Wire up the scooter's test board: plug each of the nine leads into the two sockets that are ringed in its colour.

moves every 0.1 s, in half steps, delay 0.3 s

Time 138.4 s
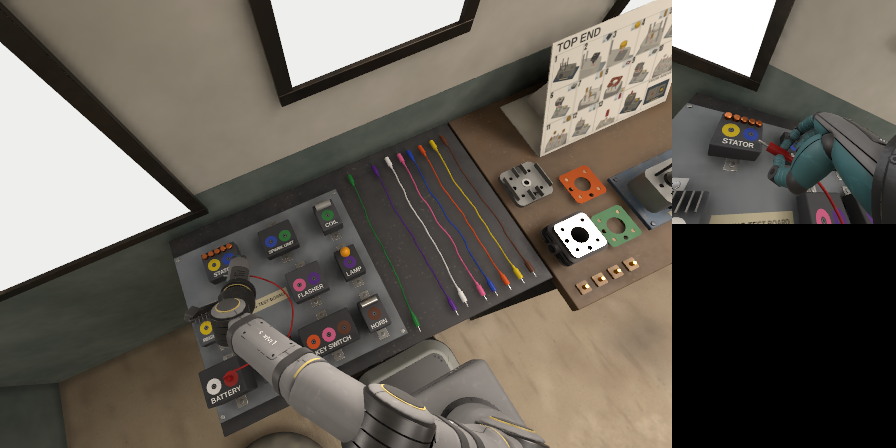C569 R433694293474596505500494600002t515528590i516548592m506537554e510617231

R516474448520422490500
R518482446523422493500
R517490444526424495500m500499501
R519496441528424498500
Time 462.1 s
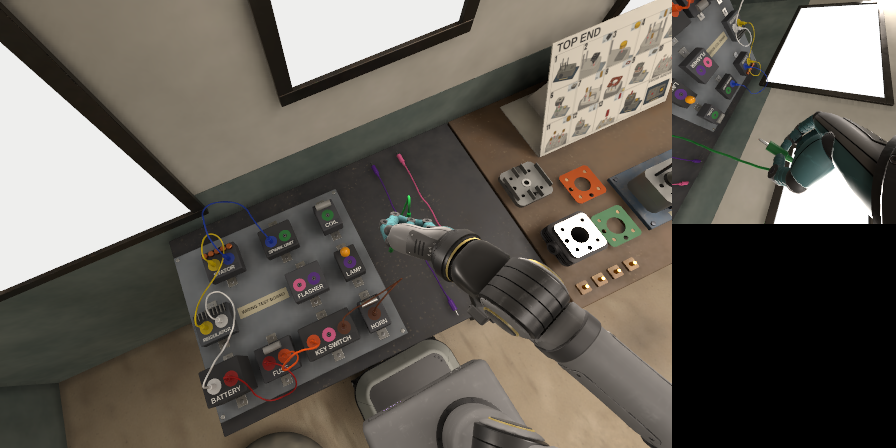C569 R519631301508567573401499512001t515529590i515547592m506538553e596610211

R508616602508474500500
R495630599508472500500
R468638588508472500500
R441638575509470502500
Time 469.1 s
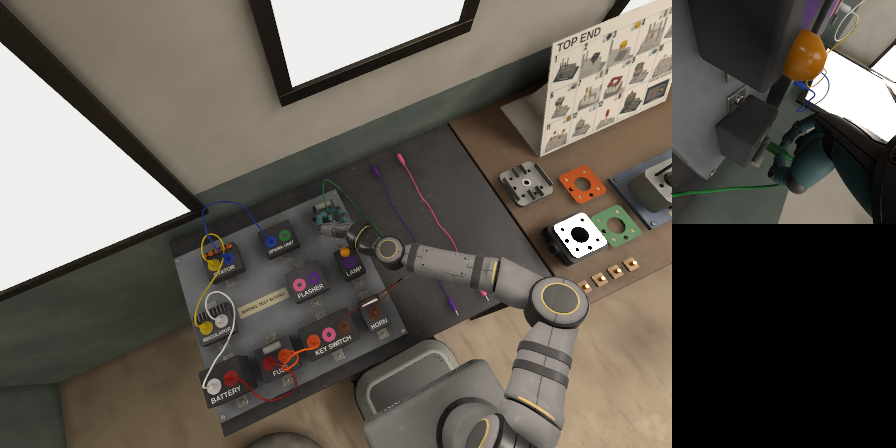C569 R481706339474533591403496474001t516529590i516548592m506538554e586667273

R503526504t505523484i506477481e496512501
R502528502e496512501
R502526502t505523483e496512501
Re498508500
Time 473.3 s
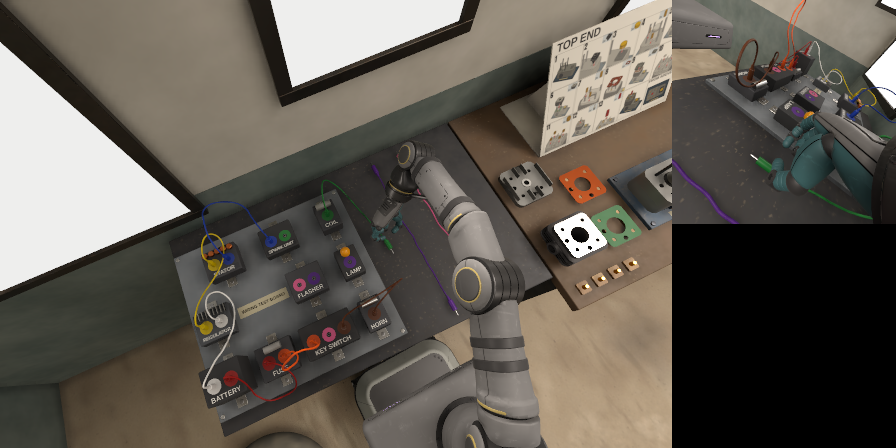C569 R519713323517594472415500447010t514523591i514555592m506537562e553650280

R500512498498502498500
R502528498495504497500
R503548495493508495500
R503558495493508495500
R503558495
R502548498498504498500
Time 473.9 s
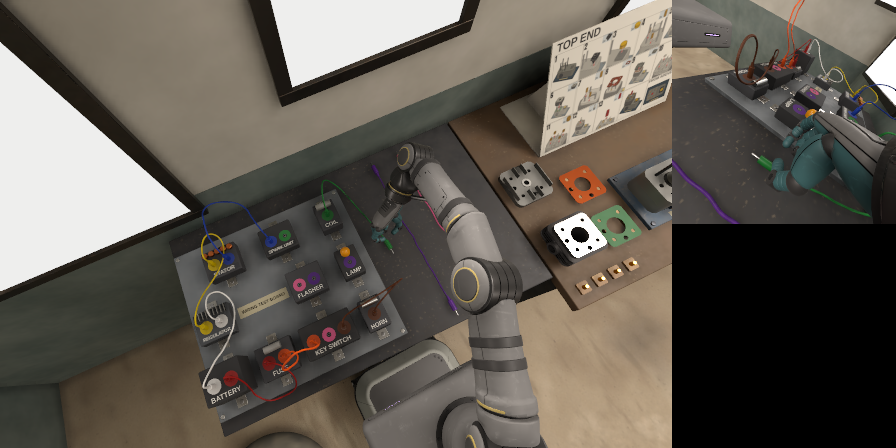C569 R519716323518594470414500448010t514523591i514555592m506537562e553651280

R502534500
R500520500
R500512500
hold
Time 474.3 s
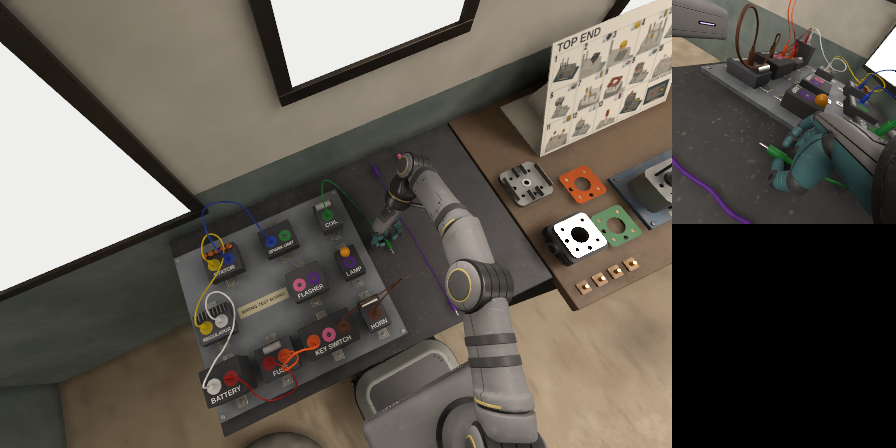C569 R520725322518593467413500451010t514523591i514555592m506537562e552658281

hold
Rt500501500i500499500
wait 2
Rt500504500i500495500
hold
Rt500504500i501495500
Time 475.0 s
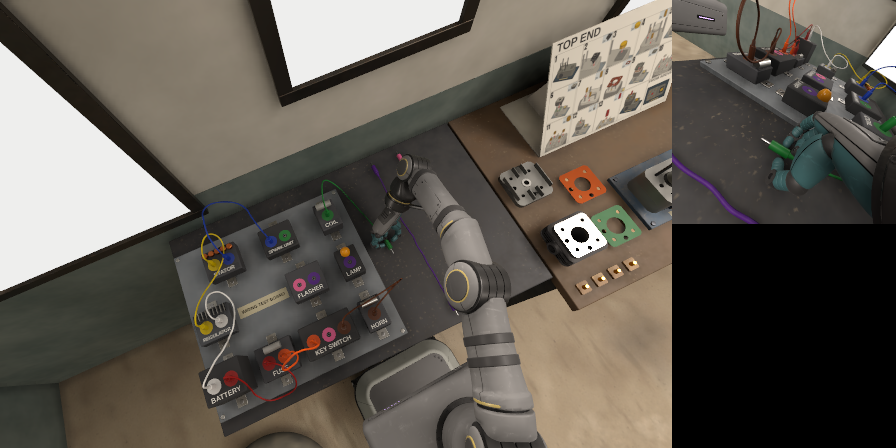C569 R520726322518593467413500451009t514524590i515555592m506537562e551659281

Ri501495500
Ri501495500
Rt500499499i500499499
Rt500502498i500497497m500500499
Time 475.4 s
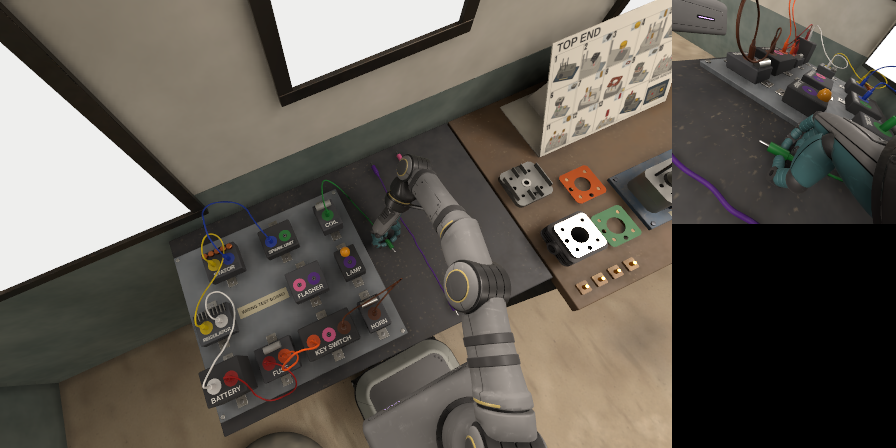C569 R520727322518593467413500452003t515527590i515550592m506537562e551660281

Rt501506497i501494496m500500497
R500496500t500505498i501495498
R500488500t500504499i500497499m500500497
R500476500t500503500i500498500m500500497
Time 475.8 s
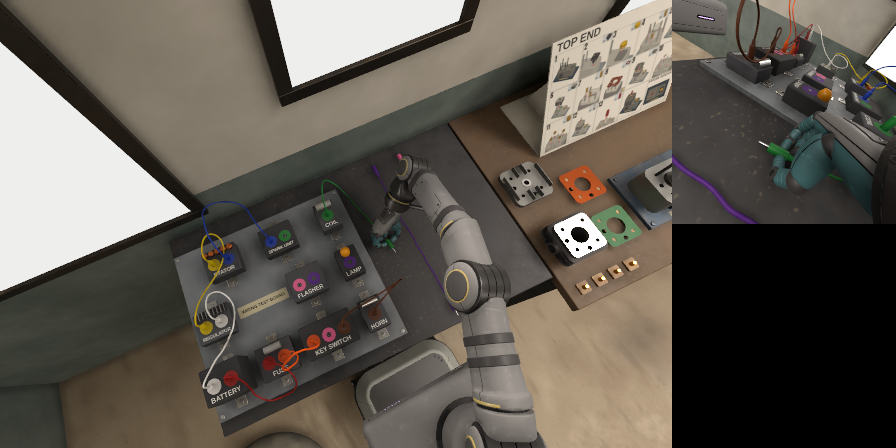C569 R520727322518593467413500451003t515527589i515548591m506537562e551660281

R500466500
R500462500m500500497
R500460500t501504498i501496498
R502466500
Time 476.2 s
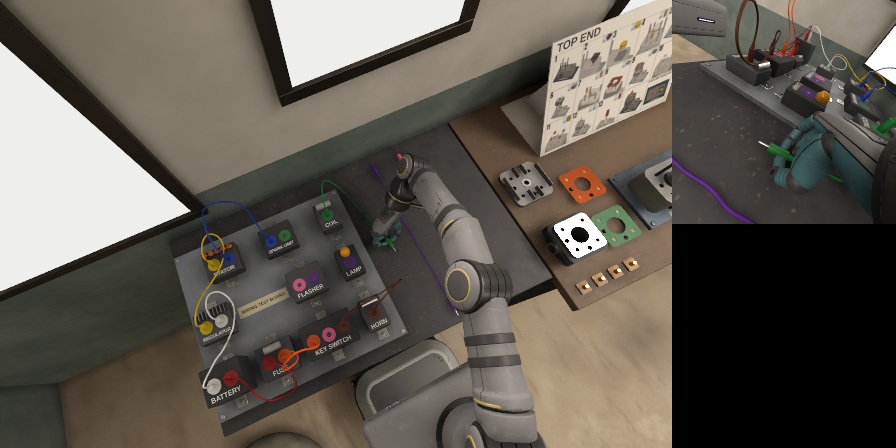C569 R520725322518593467413500452002t515527590i515548591m506537558e552658281

Rm500501498
hold
R500496500
hold
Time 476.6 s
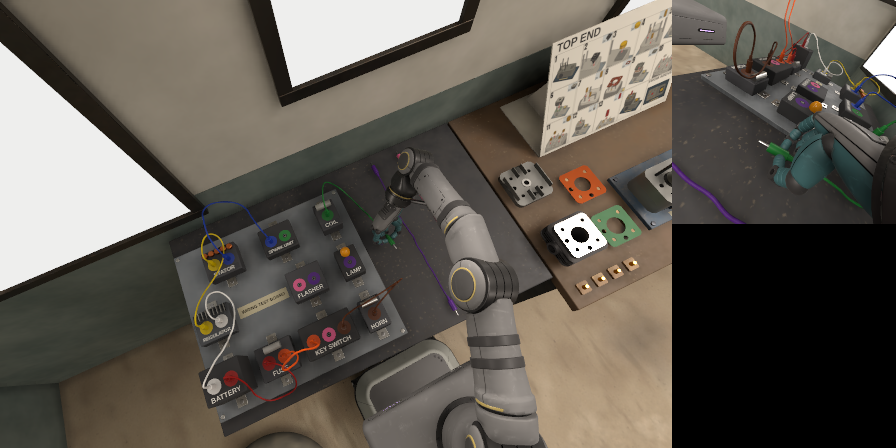C569 R520719322518593467413500451002t515528590i516548591m506537555e553654280

hold
R498490500500500502500
R498476500503500504500
R494450501505498507500
R490426502509498513500
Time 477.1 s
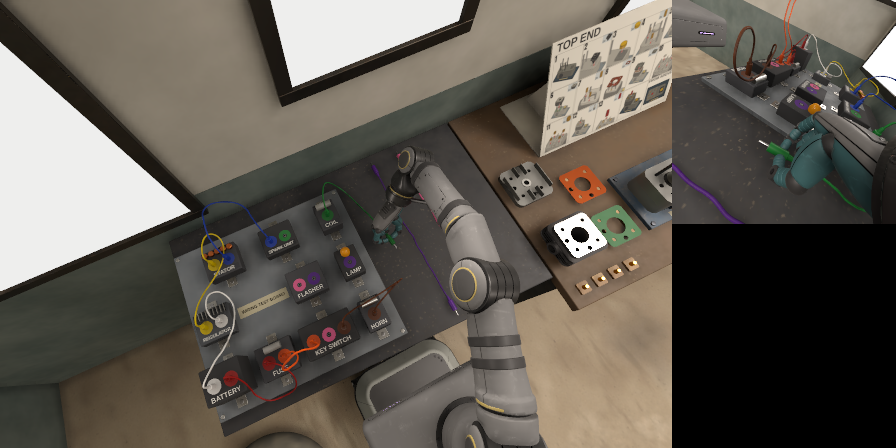C569 R520718322518593467413500451002t515528590i516548591m506538554e553653280

R481400506512498520500
R473382509518496527500
R460372512523496532500
R448370516528494537500
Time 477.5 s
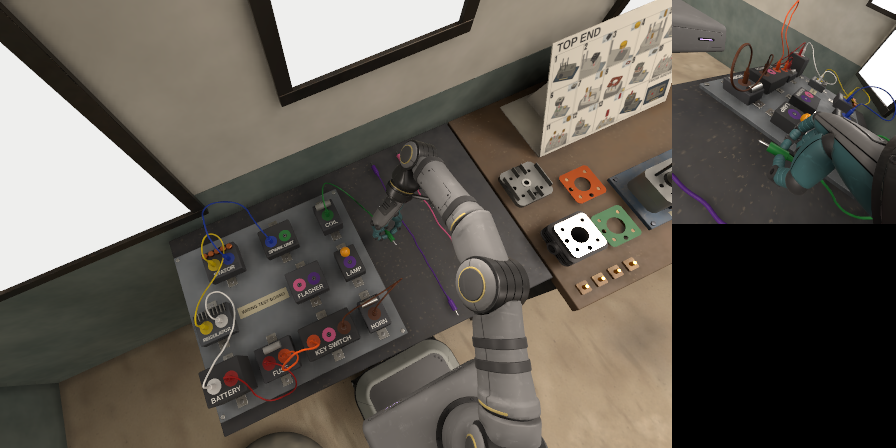C569 R518710322514594470413498451002t515528590i516548591m506538554e554648280

R429380522529494543500
R416392529529494545500t500504499i501495498
R399412534529494545500t500505499i501494498
R385430539531494543500t500506498i501494497m500500499
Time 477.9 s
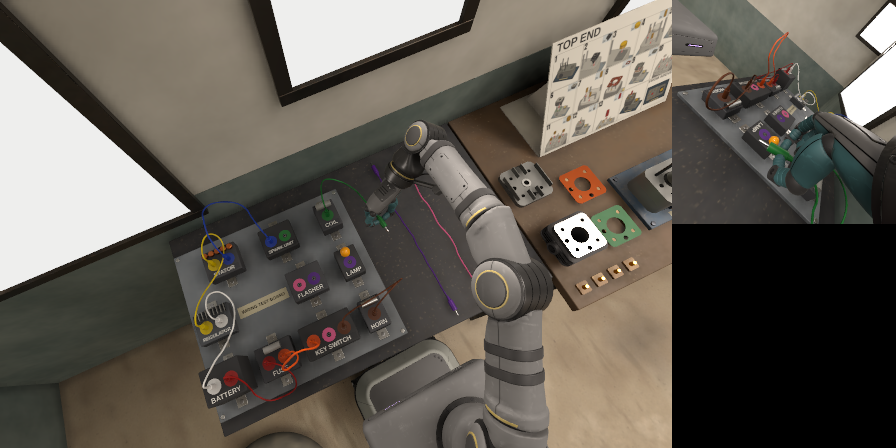C569 R511690325497599483416489448002t515528590i516548591m506538554e557637276

R375450537529494543500t501507497i501493497
R370470536529496543500t501508496i501493496
R367492526529496541500t501509496i501492495
R369512518528496539500
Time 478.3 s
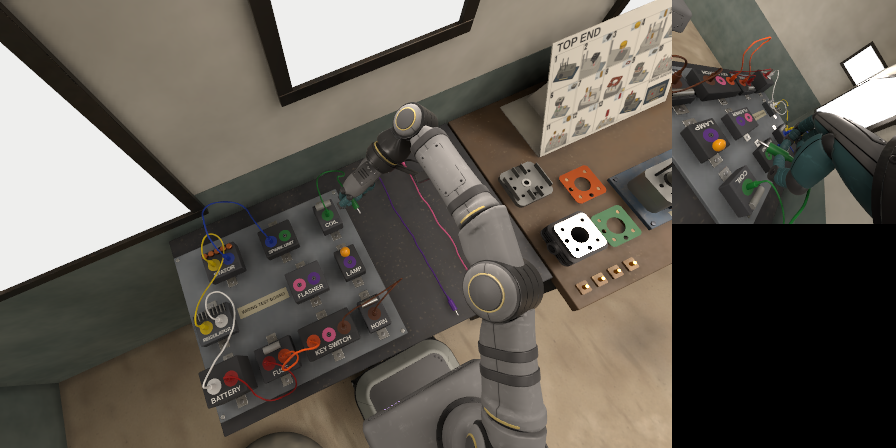C569 R494676331474596499422478442002t515528590i516547592m506538553e553636276

R375532506526496538500
R387550496523496534500
R406568488520496531500
R423582481520496527500
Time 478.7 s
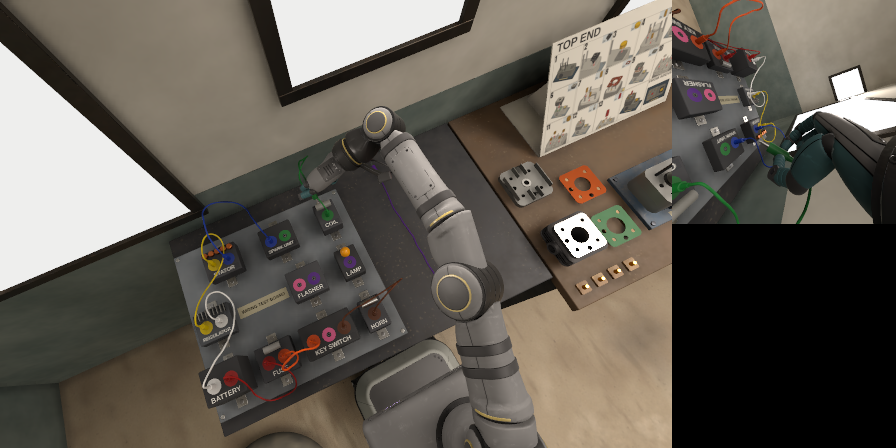C569 R472675335453587512429471435002t515528590i516547591m506538553e543644277

R442592475516498521500
R456594472514498518500
R470586473509500513500
R480574480506500509500t501507497i501494497
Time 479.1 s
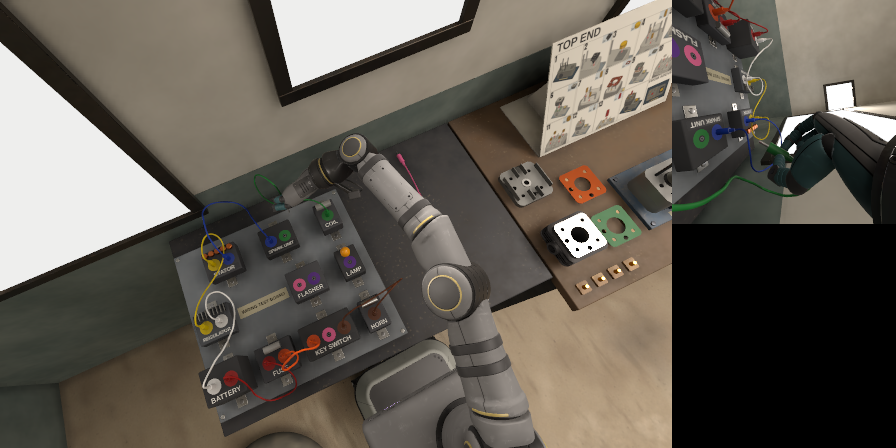C569 R456685334438576520437467430002t515528590i516547591m506538553e540649278

R489554486505500505500t501505498i501496498
R494534491t501504499i501497499
R497518495
Rm500500501
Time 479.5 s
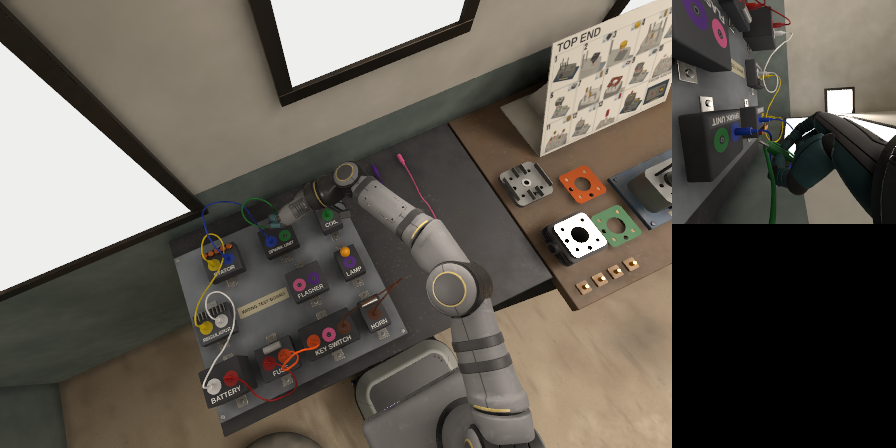C569 R451699330433570523439466428002t515528590i515547591m506538553e543654279

Rt500504498i500496498
hold
hold
hold
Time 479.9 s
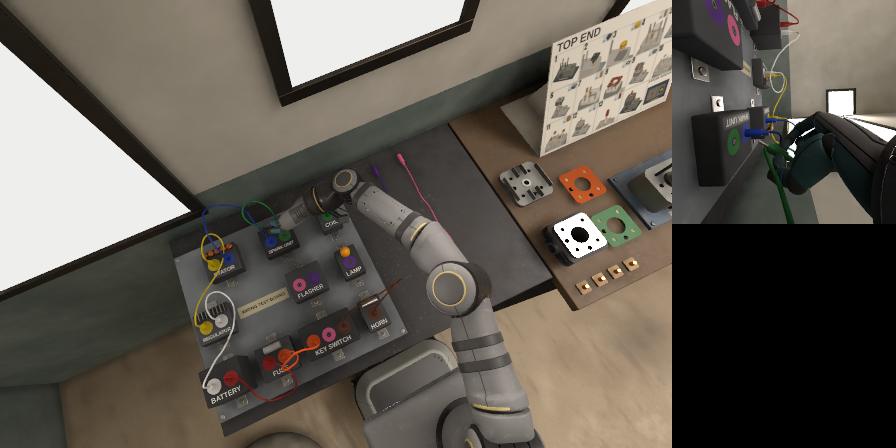C569 R450702329432570524439466428002t515528591i516548592m506538553e543656280

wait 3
R502498500
hold
hold
R502498500
hold
hold
R503500495509500504500
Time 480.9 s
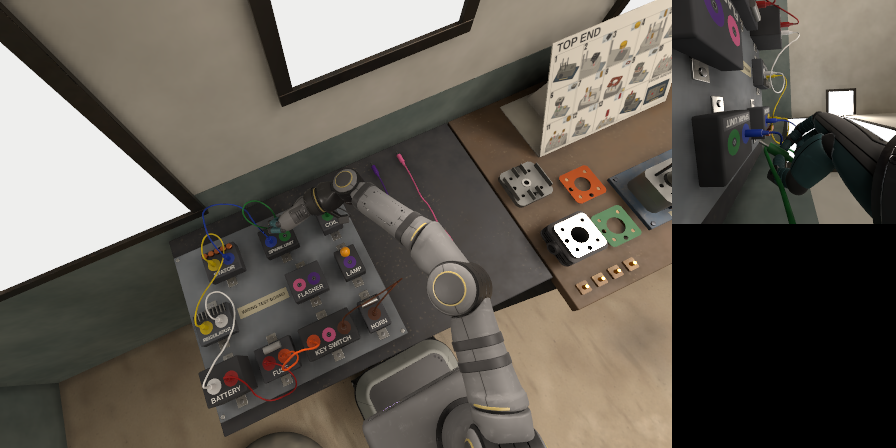C569 R450702329432570524439466428002t515528590i515547592m506538554e543656280

R506502491520498510500
R511504482538498517500
R513508475551498522500
R515508471562498526500e595524506
R514512469565496528500e598566503
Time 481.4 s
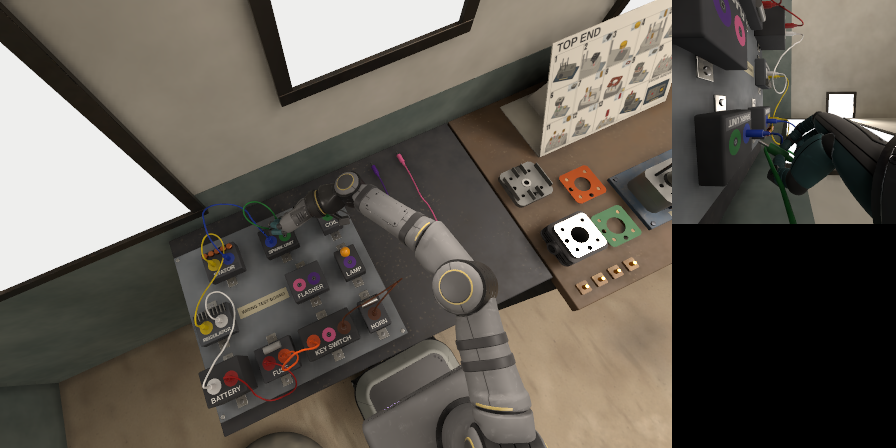C569 R451702328430566528441469426002t515528590i515547592m506538554e546655280

R511510475558496525500t501505498i501495497
R509512484547498521500t500506498i501494497
R507514493t500507497i501493496m500500499
R504518499t500508496i501492496
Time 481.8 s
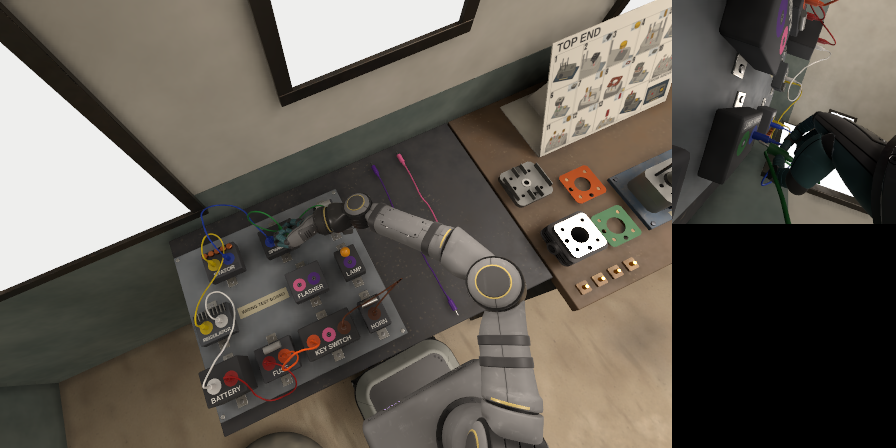C569 R452704324422543545445487417002t515528590i515547592m506538554e559657281

R501516504505500503500t500507497i501493497e503538493
R497512507502500502500t501504498i501496498e493530497
R496506509e493522497
R496502509i501495498m500500501e490514500
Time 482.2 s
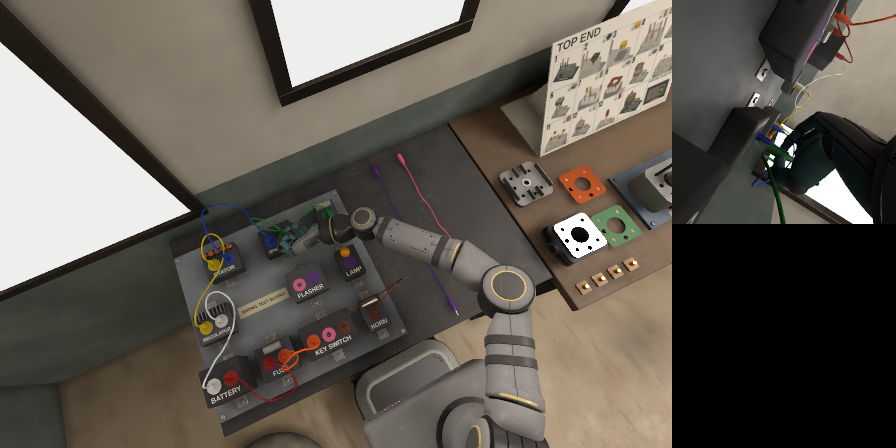C569 R453706323419530550446497416002t515528590i515547592m506538553e567670279

R496500509e492508500
R498500509e494506499
R497504505
R499506504
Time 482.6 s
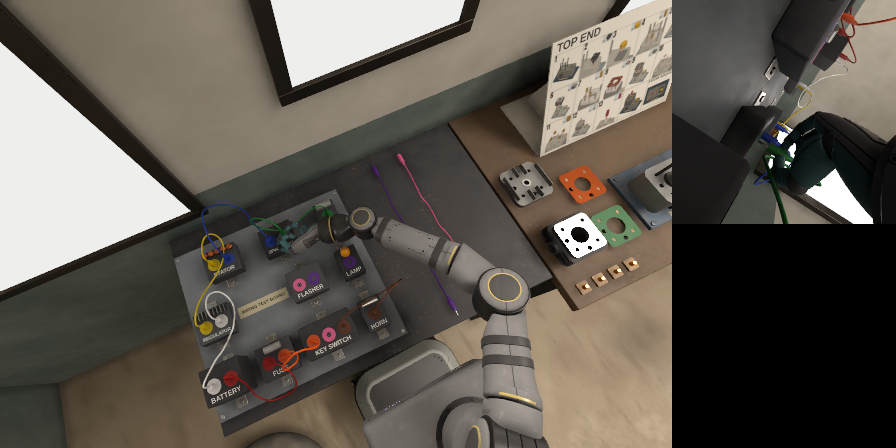C569 R452707324419529551446497416002t515527590i516547592m506538553e566674279

R500506502
R500506500
R500504500
hold
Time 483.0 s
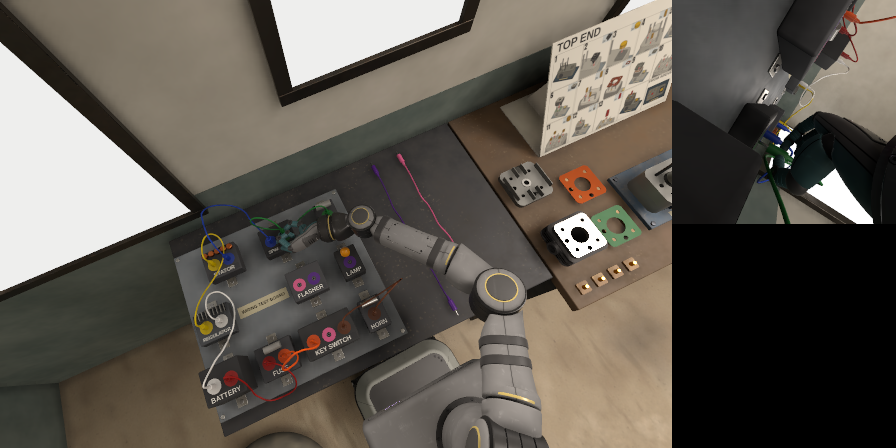C569 R452708325419529551446497416002t515527590i516547592m506538554e565675279

hold
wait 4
R503502504t500508497i501492496m500500501
R505506505t501512494i502489493
R505510507t501514493i503488492m499500500
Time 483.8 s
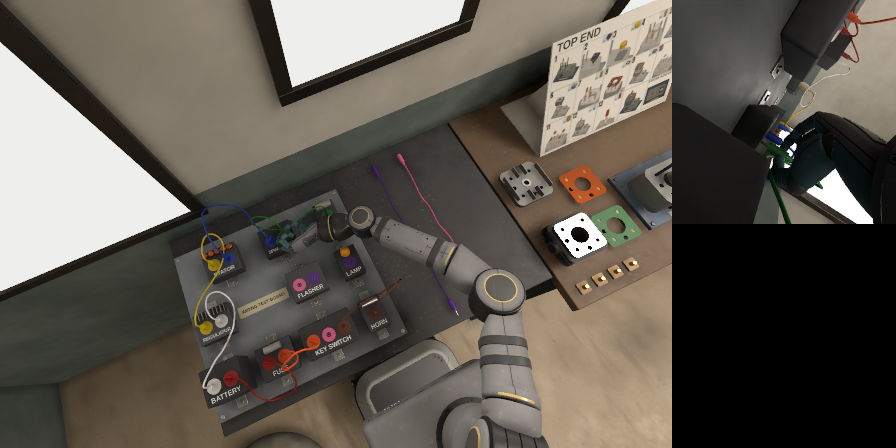C569 R452708325419529551446497416002t515527590i516547592m506538554e565676279

R503514505t501516492i503485490m500500499
R501518504t502518490i504483488
R501520504t503520488i505481486m500500499
R501520504t503522486i505479483
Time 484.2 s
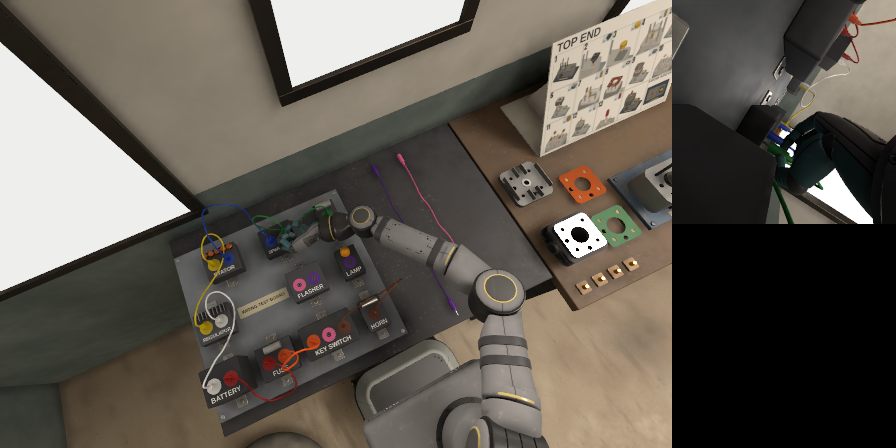C569 R452709326419529551446497416001t515529590i515547592m505538554e565676279

R503524504t505524484i506477481
R503526505t505525482i506476479
R503526505
R503522505
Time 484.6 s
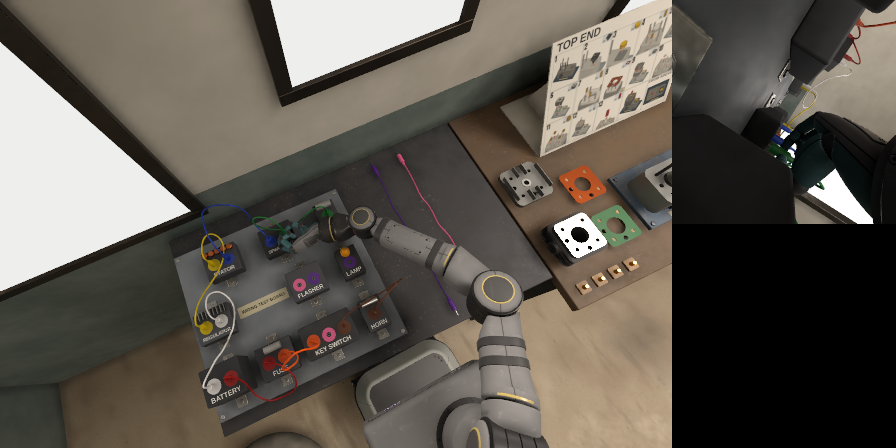C569 R452711325419529550447496416000t513530590i515547592m505538553e564677279

hold
hold
hold
R500506500
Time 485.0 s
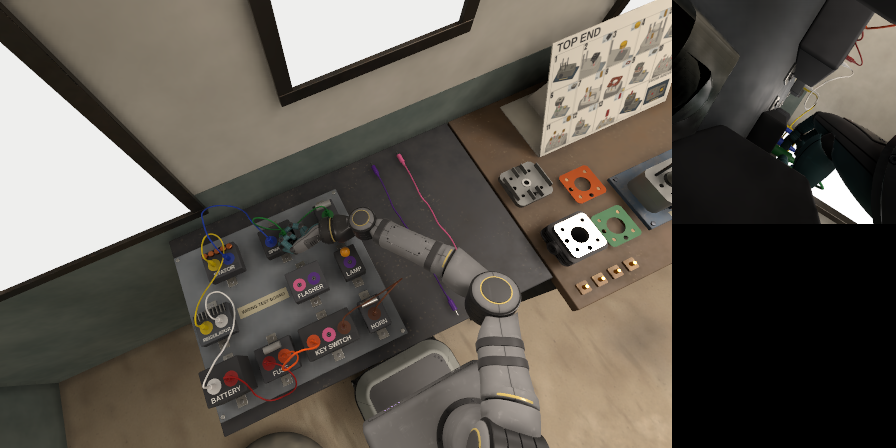C569 R452712325418529550447496416000t511531590i515548592m505538553e564679278

R499498494t507518488i505481485m500500502
R499496494t504505497i501495495m500499506
R499496494t503495500i499506499
R501496494t503494500i499508499
R507492493t503494501i499509500m500500502
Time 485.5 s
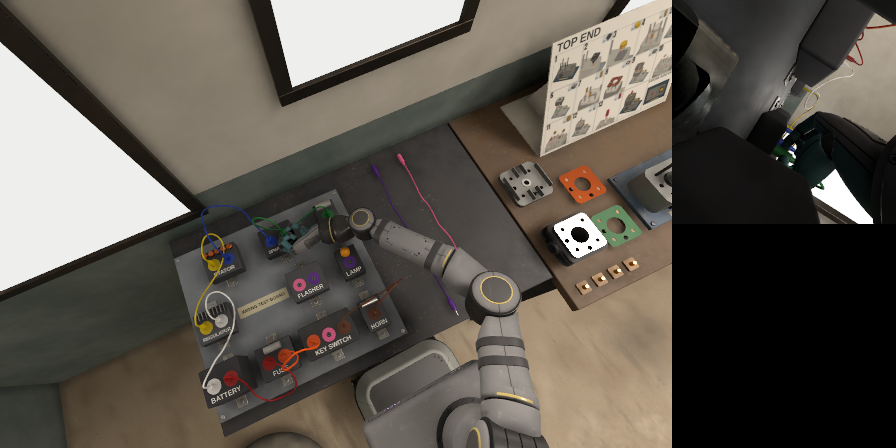C569 R452712325419529551446496416000t511530590i515547592m505538553e564678278

R515480491500500498500t502496500i499504500m500500502
R522468487496500493500t500499500i500501500m500500503
R527450484491500485500e537448501
R529436482486500478500i500499500m500500502e529426504
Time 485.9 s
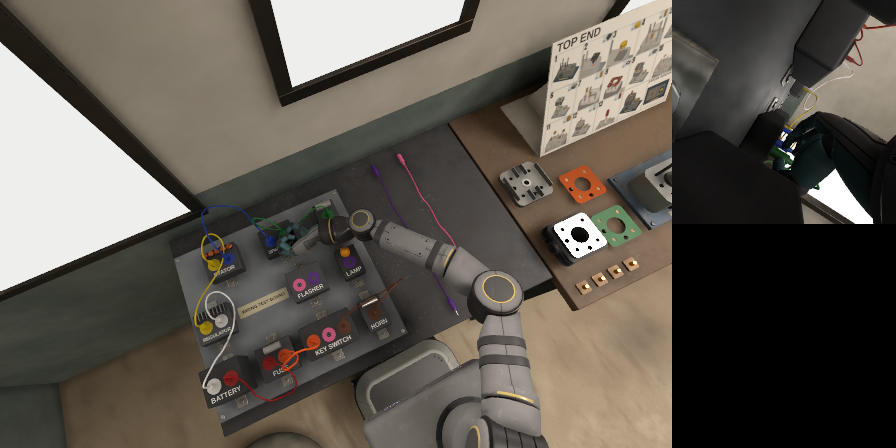C569 R452711324419529551446497416008t515524590i515554591m505537559e565678278

R527422482479500467500
R522414486473500456500
R513414491465500446500
R506416499462500440500
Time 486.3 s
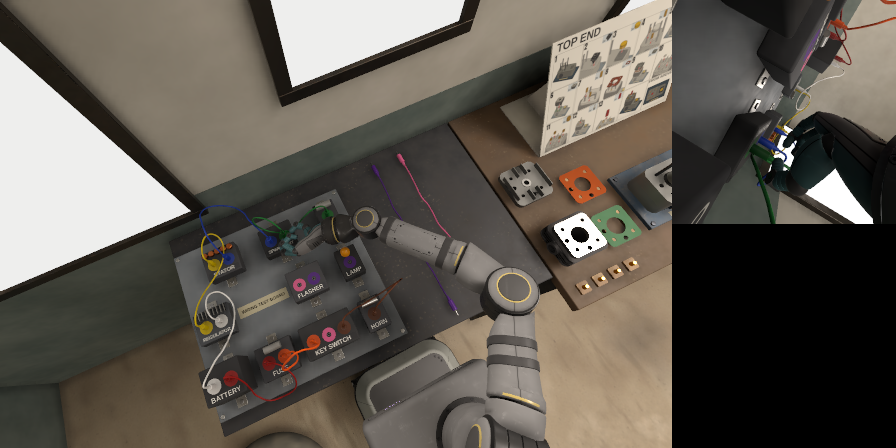C569 R456705322421536549446497416010t515523590i515555591m505536562e570671279

R498422500462500442500
R496430503467500447500
R496444503476500460500
R496460503482500471500
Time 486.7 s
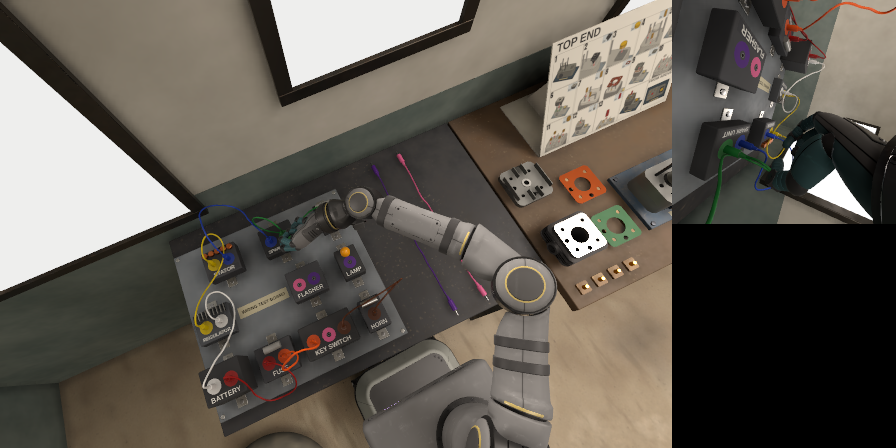C569 R459693320434564540446497416010t515523590i515555591m505536562e565649279

hold
R500490500
hold
R502498500500500498500
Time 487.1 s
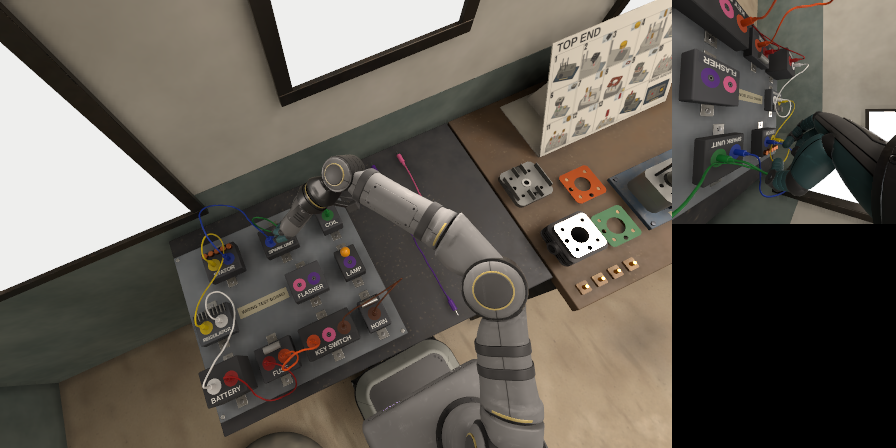C569 R459684320453583529445498416010t515523590i515555591m505536562e551640277

hold
R500500500
hold
hold
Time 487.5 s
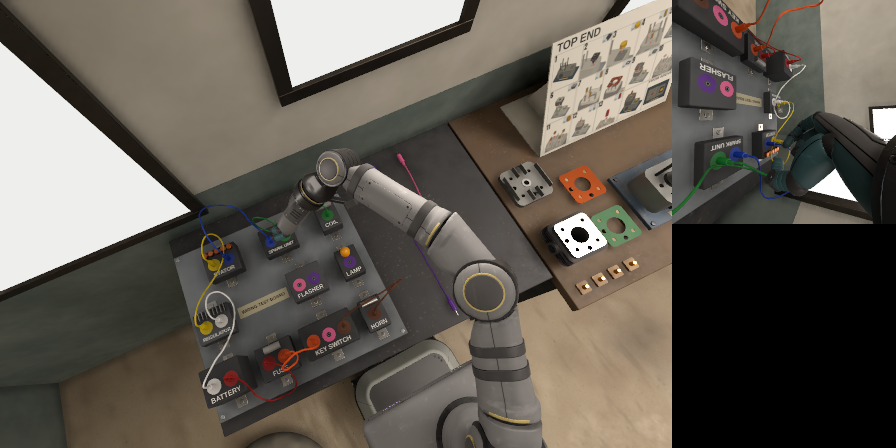C569 R459683320456586527445498417010t515523590i515555591m505536562e549640277

B499496499
B498484496
B496468492
B494456489
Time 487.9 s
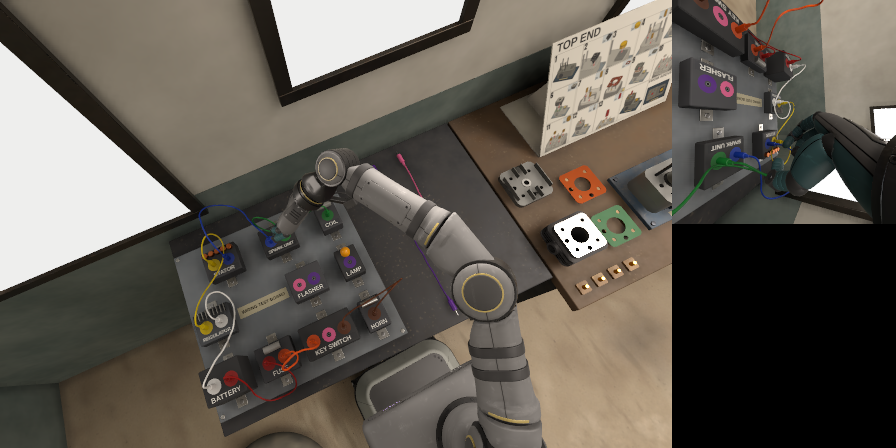C569 R459683320456586527445498417010t515523590i515555591m505536562e548640277

B493451487
B494454488
B495464490
B497480494
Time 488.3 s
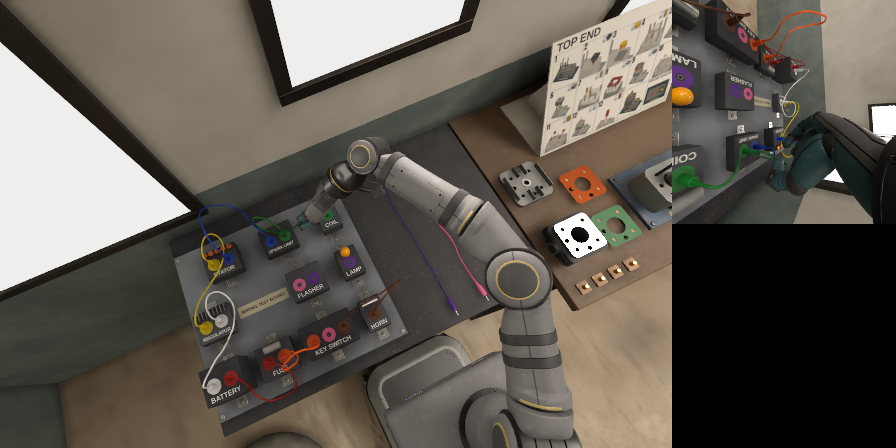C569 R477683328457586528443498418010t515523590i514555591m505536562e561640281

hold
hold
hold
hold
